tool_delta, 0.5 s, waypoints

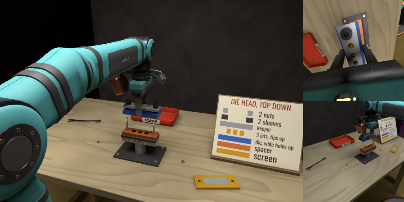R -36 338 746, 0 100 0, -32 0 -95, 52. Base. Camera 519, 0 38 93, 100 0 0

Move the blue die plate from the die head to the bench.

R499408548500500499490 B500500500
